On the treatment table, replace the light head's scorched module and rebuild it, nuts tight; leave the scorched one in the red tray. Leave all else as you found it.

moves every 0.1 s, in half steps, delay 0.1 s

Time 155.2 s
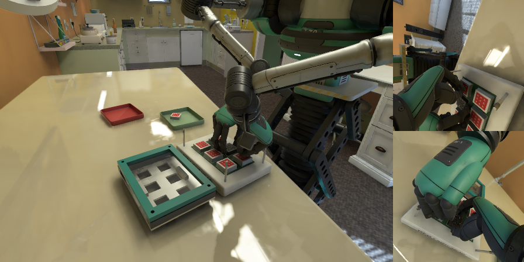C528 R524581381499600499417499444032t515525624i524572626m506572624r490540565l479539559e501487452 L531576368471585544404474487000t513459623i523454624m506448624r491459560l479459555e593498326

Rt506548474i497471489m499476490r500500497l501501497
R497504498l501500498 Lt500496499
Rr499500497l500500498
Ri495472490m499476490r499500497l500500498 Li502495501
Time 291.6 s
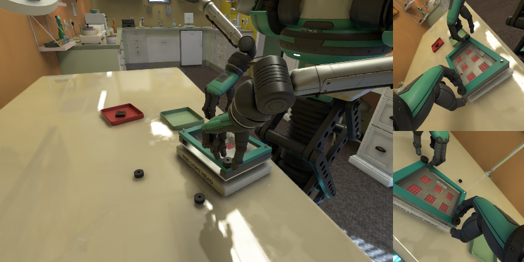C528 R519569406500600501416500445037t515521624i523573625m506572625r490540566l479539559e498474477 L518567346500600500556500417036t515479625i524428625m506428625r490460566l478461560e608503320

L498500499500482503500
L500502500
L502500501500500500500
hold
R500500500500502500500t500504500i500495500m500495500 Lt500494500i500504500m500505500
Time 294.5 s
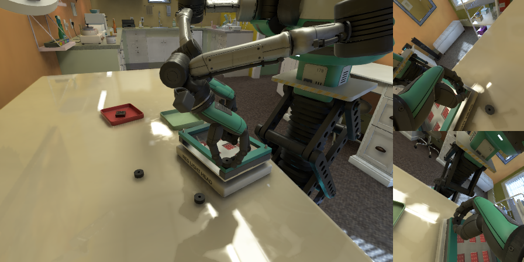C528 R518569405500600501599500511016t512532623i523562625m505562624r490542556l478542551e496492473 L518567346501600500400501505015t517469624i524439625m505438625r490457556l478458551e571501348

R498498499498574499500 L501498498502566501500t496482494
R498498499498548499500 L503500500500572500500t495482494
R498498499497522500500 L500500500500582500500
Rt511522492 L502498501501594498500t493483494i499509497m500507497
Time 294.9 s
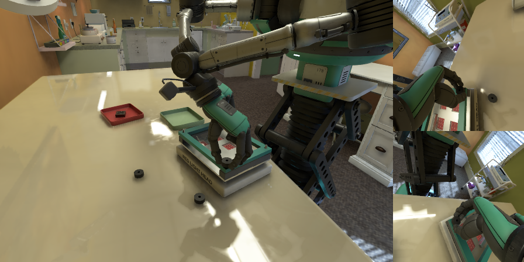C528 R518569405500600501594500465016t511532623i523562625m505562624r490543556l478542551e496491487 L518567346500600500416500554015t519469624i523439625m506439624r490457556l478458551e573496345

L502500501501604498500t492484494m500506497
L502500501500608500500t491484494i499508497
R500496500 L502498504503608500500t489484495
L505498503503596500500t489481493i499508497m500508497
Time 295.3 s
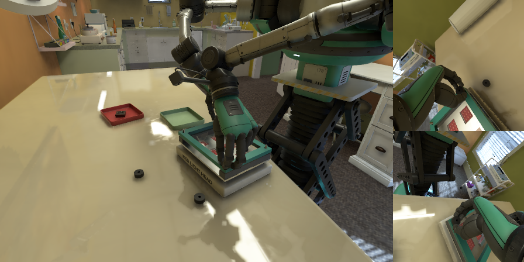C528 R518569405500600500594500465016t512532623i523563625m505562624r490543556l478542551e496491488 L517567346500600499476501597015t521469624i524440625m505438624r490457556l478458551e579489337

L505500503500572500500t489479492i499510497m500510496
R500498500t512522492i498488496 L500500503500544500500t494479492i498512496
L499500502500520500500t494480492m501507497
Lt493482493i498512496
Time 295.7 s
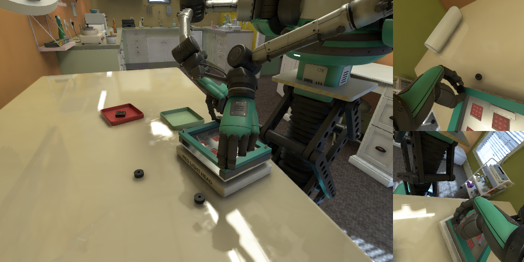C528 R518569405500600500594500465016t512532623i524562625m505562624r490543556l478542551e496491488 L518567346500600499521501598015t516469624i524437625m505440624r490457556l478458551e587483330

hold
hold
Lt493483494m501506498
R500498500500502500500 Li497511497
R500498500500512500500t512523491i497487495m500491496 L499498502502510501500
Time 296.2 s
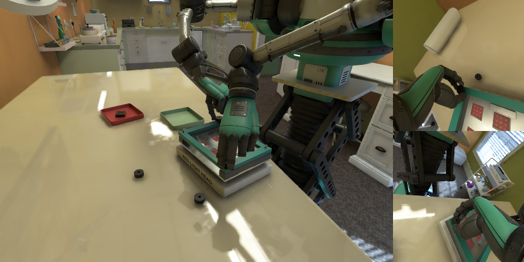C528 R518569405500600500594500465015t513532623i524562625m505561624r490543556l478542551e496491488 L518567346500600499522501598015t516469624i525438625m506439624r490457556l478458551e588483330

R500498503500524500500 L499500502503524500500
R500498503500540500500 L500500503501542498500t492484494i498511496
R500498503500554500500t512523491m500493497 L502500504500554500500t493485495i499509497
R503498502500550500500 L505500503500550500500t493486495m500507497
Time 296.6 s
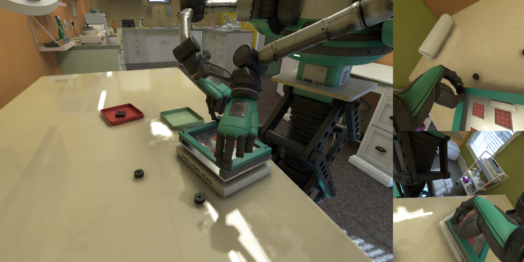C528 R518569405500600500587500450014t513532623i524564625m505559623r490543556l478542551e497491491 L517567346501600500538500593016t516469624i524438626m506438625r490457556l478458551e591482328

R503496502500536500500i497484494m501495498 L502498504502536501500
R503496502500520500500 L501498506502520501500t501488496i498511496
R503498502498510499500
Lt502486496i498513496
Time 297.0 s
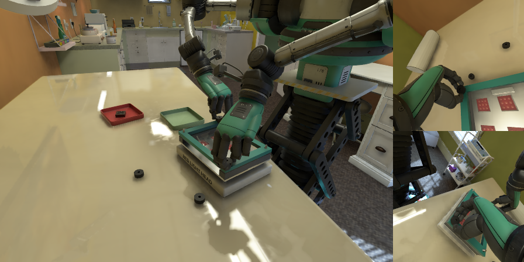C528 R518569405500600500571500429014t512532623i524564625m506559623r490543556l478542551e498489497 L518567345500600499561500580015t511468623i524436626m506439625r490457556l478458551e597480324

Rt513522491i498485495m499497499 Lt502482494i498515495m500507497
Rt511521492m499500500 Lt502480494m499508497
hold
R505498503t508516494i499487496m500501501 Lt502484495i497512496m500506497
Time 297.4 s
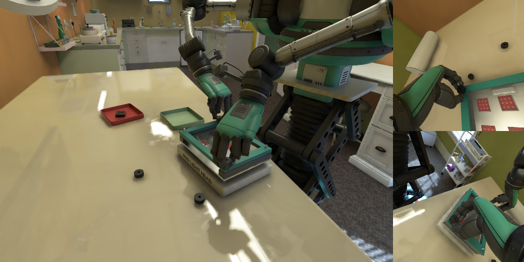C528 R518569405500600499569499428012t516533623i523564625m505556622r490543556l478542551e498490498 L518567346500600500561500579015t512468624i525437626m506440624r490457556l478458551e597480324

Rt503506498i499495498 Lt501494498i499505499m501502499
Rt500499500i499500500m501500500 Lt500501500i500499500m501499500
Rt500499500i499501500m500501499 Lt500501500m500499500
Rt501499500i500502500m500502499 Lt500502500i500499500m500498500
Rt502499500i500502500m500503500 Lt500503500i500499500m500498500
Rt502495500i500505500m500507501r500499501l500500501 Lt500505500i500495500m500494500r500501501l500500501
